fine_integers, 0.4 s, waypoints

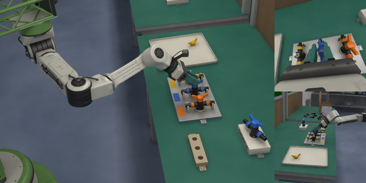R 799 -485 894, 65 -39 -65, -52 -86 0, 25. Base. Camera -158 -1506 1886, 43 68 -60, 80 -59 -8
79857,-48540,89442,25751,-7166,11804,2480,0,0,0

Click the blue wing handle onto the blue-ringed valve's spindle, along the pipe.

79845,-48553,87732,25799,-7191,11742,0,-2,-1,0
